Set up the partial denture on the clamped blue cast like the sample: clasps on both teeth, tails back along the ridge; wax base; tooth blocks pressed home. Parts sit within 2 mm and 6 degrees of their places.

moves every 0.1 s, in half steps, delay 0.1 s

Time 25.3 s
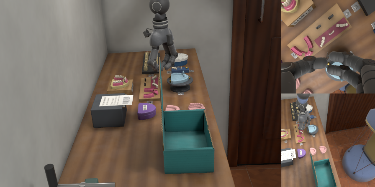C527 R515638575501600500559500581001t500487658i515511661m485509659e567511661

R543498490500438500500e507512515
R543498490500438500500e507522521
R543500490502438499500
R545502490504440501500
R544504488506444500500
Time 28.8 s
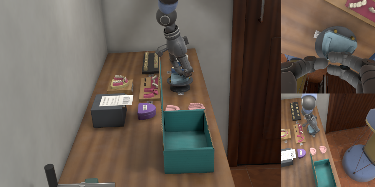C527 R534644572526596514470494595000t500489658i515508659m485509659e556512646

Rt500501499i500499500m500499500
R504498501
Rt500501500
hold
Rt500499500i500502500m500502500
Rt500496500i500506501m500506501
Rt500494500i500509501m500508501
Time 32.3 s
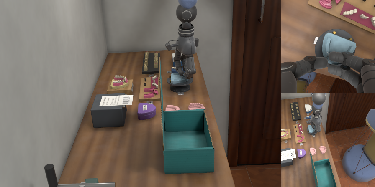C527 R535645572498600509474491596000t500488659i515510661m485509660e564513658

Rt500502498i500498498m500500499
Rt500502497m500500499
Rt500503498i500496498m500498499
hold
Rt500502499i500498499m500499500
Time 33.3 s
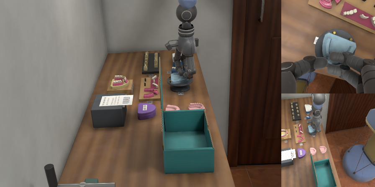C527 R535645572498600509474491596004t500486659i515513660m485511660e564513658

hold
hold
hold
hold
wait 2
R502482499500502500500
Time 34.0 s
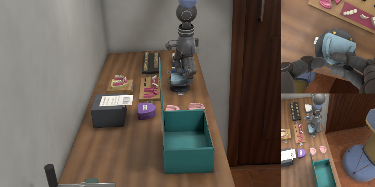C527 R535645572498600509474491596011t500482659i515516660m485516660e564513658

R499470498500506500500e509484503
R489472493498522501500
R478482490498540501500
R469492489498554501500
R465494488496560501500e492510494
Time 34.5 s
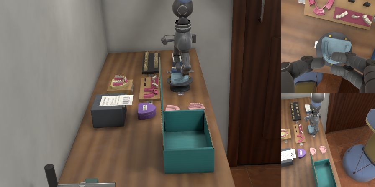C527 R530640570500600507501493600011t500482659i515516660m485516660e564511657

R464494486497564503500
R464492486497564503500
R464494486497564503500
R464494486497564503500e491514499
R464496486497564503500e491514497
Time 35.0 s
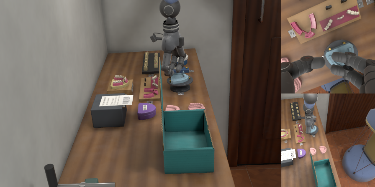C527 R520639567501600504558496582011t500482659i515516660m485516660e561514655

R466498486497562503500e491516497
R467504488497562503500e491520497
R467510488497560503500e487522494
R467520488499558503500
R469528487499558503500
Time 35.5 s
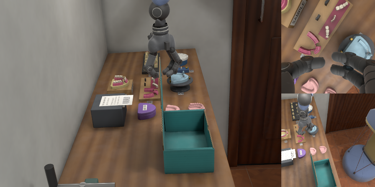C527 R511641564501600501591499542011t500482659i515516660m485516660e559517653

R471536488499554503500
R474538490499548503500
R480530492501538502500e486524490
R489520493500526500500
R496508495
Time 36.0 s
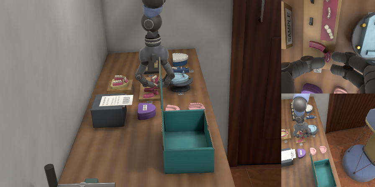C527 R503651561501600500600499497012t500482659i515516660m485516660e553525648

hold
R502498499501500502500
hold
hold
R502506499t500497500i500503500m500504501
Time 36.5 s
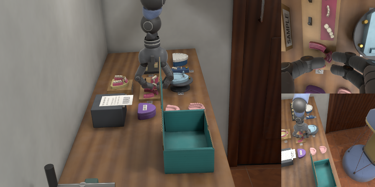C527 R503652561500600500600500496012t500482659i515516660m485516660e553526648

R502518499t500496500i500504500
R504522499
R501518497m500502500
R501510497
hold
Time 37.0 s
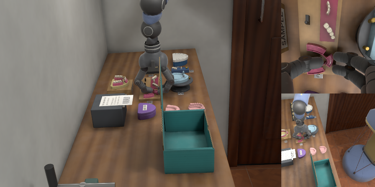C527 R503657561500600500600500496019t500478659i515520660m485520660e552529648

hold
hold
Rt500506500i500495500m500495500
hold
Ri500495500m500495500
Rt500501500i500498500m500495500
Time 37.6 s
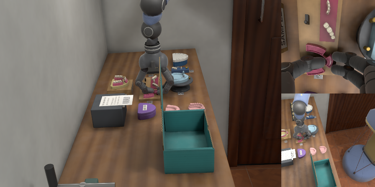C527 R503657561500600500600500496012t500482659i515517661m485517661e552529648

Rt500500499i500498499m500498499
Rt500501498i500498498
hold
Ri500499499
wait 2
R504482499
R506468500
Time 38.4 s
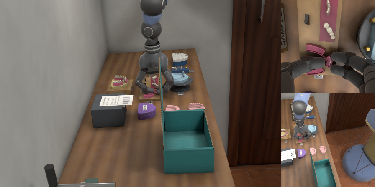C527 R503657561500600500600500496012t500482659i515516660m485516660e552529648

R518450505e515476514
R531438513e524468524
R549430520
R565434525
R580456533
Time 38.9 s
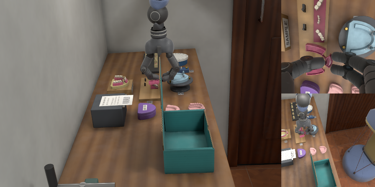C527 R513641566499600500600501496012t500482659i515516660m485516660e560520657

R587482535e544502557
R583500534e539508550
R572508529e536510545
R555512522
R536510514
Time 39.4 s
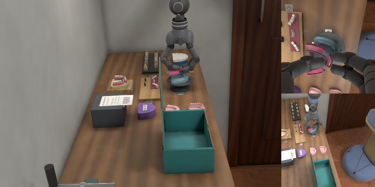C527 R532641575499600500600501496012t500482659i515516660m485516660e570522670

R518504505
hold
hold
R502504499
R504510499
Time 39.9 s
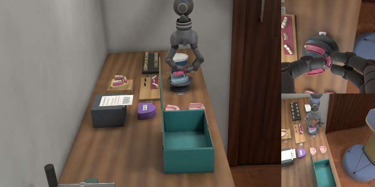C527 R535642576500600500600500496012t500482659i515516660m485516660e571523671

R504514499500502500500
R501514497
R501514497500500500500
R502512499
R502506499
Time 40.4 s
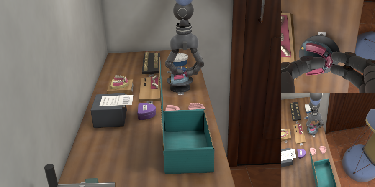C527 R535646576500600500600500496012t500482659i515516660m485516660e570525671

hold
hold
Rt500501499i500499500m500499499
Rt500501500i500499500
Rt500499500i500501500m500501500
Rt500498500i500503500m500502500
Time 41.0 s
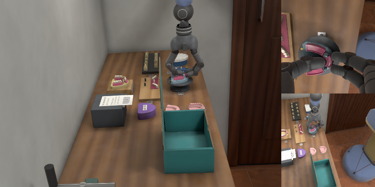C527 R535647576500600500600500496012t500482659i515516660m485516660e570525671

Rt500496500i500504500m500504500
Rm500504500
Rt500498500
Ri500501500
hold
hold
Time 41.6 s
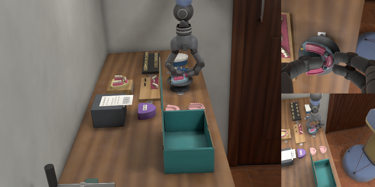C527 R535647576500600500600500496020t500478659i515520660m485521660e570525671

hold
R503484497
R500470500
R485466505
R466470513e507488502
R440478522e502490499
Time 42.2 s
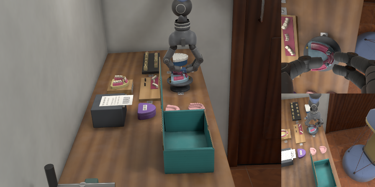C527 R531641577500600500600500495020t500478659i515520660m485521660e571523671

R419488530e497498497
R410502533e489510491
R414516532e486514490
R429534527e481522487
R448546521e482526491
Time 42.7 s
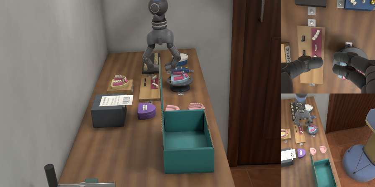C527 R510642584501600500600499495020t500478659i515520660m485521660e569523669

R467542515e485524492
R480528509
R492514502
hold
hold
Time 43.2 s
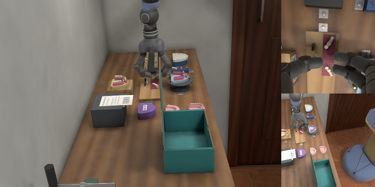C527 R502651587501600500600499495020t500478659i515520660m485521660e566527667

hold
R501486496
R501476489
R502474472
R501480458
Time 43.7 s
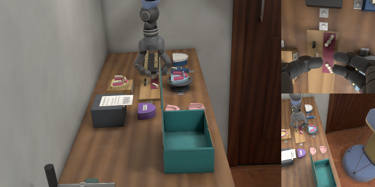C527 R502648585500600500600500496020t500478659i515520660m485521660e565526666

R500486460
R499490471
R500494485
hold
hold
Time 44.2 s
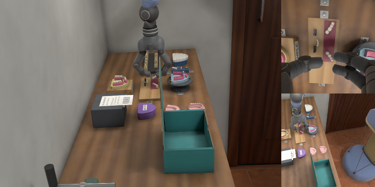C527 R502646579500600500600500495020t500478659i515520660m485521660e562525662

R503496497
hold
hold
R493494511e503496501
R484494522
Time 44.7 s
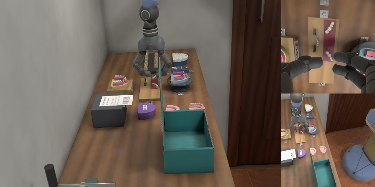C527 R501646579500600500600500496020t500478659i515520660m485521660e562524662

R476506531501498502500
R474522536
R478526528500498500500
R487520517
R496510506
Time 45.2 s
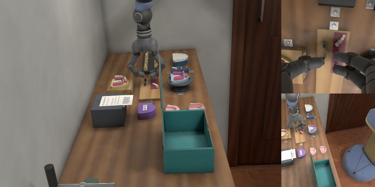C527 R495651587500600500600500497020t500478659i515520660m485521660e563527663

hold
hold
R502506499t500503500i500497500m500497500
R502518499t500503499i500498499m500498499
R502524499500502500500t500503500i500498500m500497500
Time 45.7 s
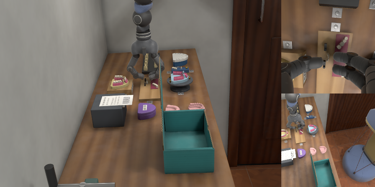C527 R495654587500600500600500497017t500480659i515519660m485519660e562529663

R502520499t500501499i500499499m500499499
R504512499t500501500i500499500m500499500
Ri500499500m500499500
Ri500499500m500499500
hold
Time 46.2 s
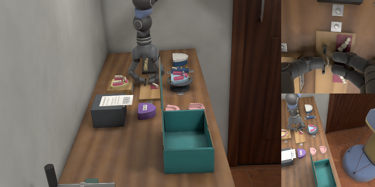C527 R495657587500600500600500496014t500481658i515517660m485517660e562530663

Rt500504500i500496500m500496500
Ri500495500m500495500
Rt500504500
Rt500504500i500495500m500495500
Ri500495500m500495500
Rt500504500i500495500
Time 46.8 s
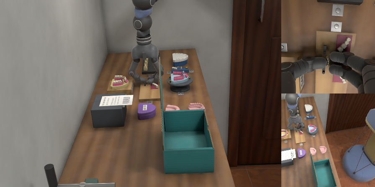C527 R495657587500600500600500496004t500486658i515512660m485512660e562530663

Rt500504500i500496500m500496500
Rt500504500
Rt500500499i500499499m500499499
hold
Rt500500498
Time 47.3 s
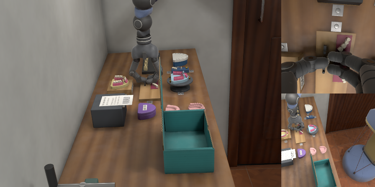C527 R495657587500600500600500496000t500488659i515509660m485509660e562530663

R501494497t500502499i500498500m500498500
R503482497i500498500
R507466496e504486501
R523448493e513476508
R542434486i500498499e519474513
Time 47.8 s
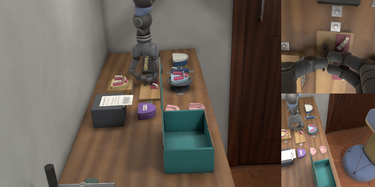C527 R496652587500600500600500496000t500488659i515508660m485508660e563527664

R561430480e525474519
R574436474e526476521
R588458472e523486520
R597482469e519496519
R600496466e514502517
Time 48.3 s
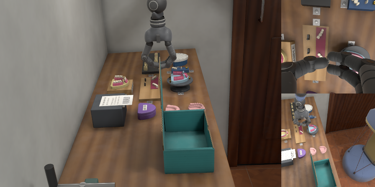C527 R512638582499600500600501496000t500488659i515508660m485508660e569521669

R595502469e511506513
R578510475e505510509
R557516482e502510506
R530520488e497514503
R511520494
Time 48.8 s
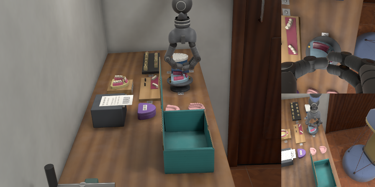C527 R535641576499600500600501496000t500488659i515508660m485508660e571522671

R503512497
R502502499
hold
hold
R502500499500502500500
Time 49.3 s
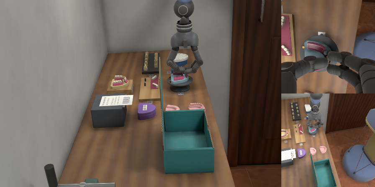C527 R535643576500600500600500496000t500488659i515508660m485508660e571523671

R501502497
R501502497
hold
hold
hold
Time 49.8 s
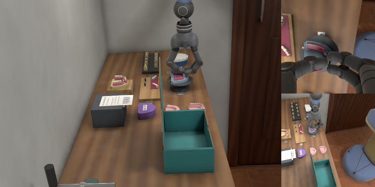C527 R535644576500600500600500495000t500488659i515508660m485508660e570524671

Rt500501499i500499499m500499499
Rt500500501i500499500m500499500
Rt500498500i500502500m500502500
Rt500497500i500503500m500503500
Rt500495500i500507500m500507500
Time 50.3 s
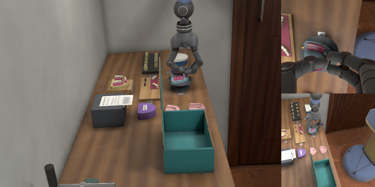C527 R535644576500600500600500495000t500487659i515508660m485508660e570524671

Rt500495500i500508500m500508500
Ri500506500m500506500
hold
hold
hold
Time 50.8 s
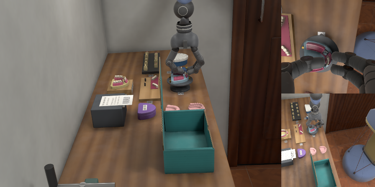C527 R535644576500600500600500495012t500482659i515517660m485517660e570524671

R504494499
R504488499
R502484499
R501484497
R501488497
hold
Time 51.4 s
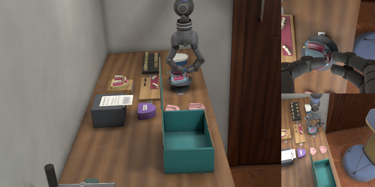C527 R535642576500600500600500495012t500482659i515517660m485517660e571523671

hold
hold
Rt500506500i500495500m500495500
hold
Rt500506500i500495500m500495500
Rt500504500i500494500m500494500
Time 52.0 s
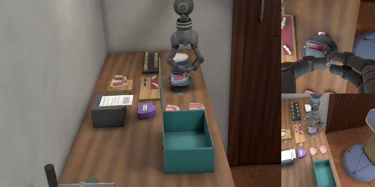C527 R535641576500600500600500495004t500487659i515513660m485513660e571523671

Rt500504500i500495500m500494500
Rt500501500i500499500m500499500
R503502497t500506496i500495497m500495497
R503510497t500514490i500488493m500488493
R502514499501498502500t500521484i500481488m500482488
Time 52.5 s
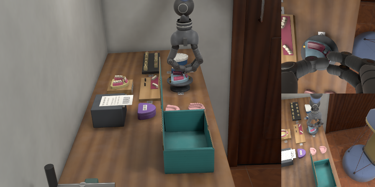C527 R535643575500600500600500495000t500494656i515506658m485505659e571523671

R502514499t500519486i500483489m500483489
R502514499t500516488i500485491m500485491
R502518499t500517488m500485491
R500522500i500484491m500484491
R500526500
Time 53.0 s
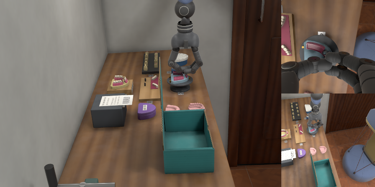C527 R535644575499600500600501496000t500497653i515503655m485503656e570525671

R500528500
Ri500485493e495512497
hold
hold
R502518499
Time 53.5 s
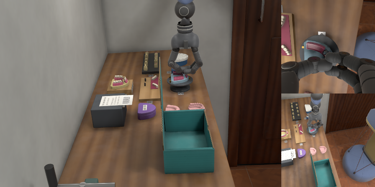C527 R535644575499600500600501496000t500497652i515503654m485503656e570524671

R502504499
R502490499
R502478499
R504474499t500513492i500488494m500488493
R506482498t500509495i500492496m500492496
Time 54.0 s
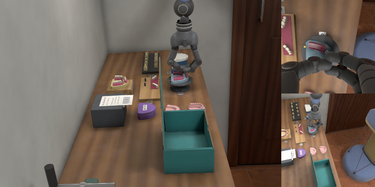C527 R535641576499600500600501496000t500497655i515503657m485503657e571523671

Rt500508495i500493496m500493496
Rt500507496i500494497m500495497
Rt500506497i500495497m500495497
hold
Rt500504498i500496498m500496498
Rt500502499i500498499m500498499
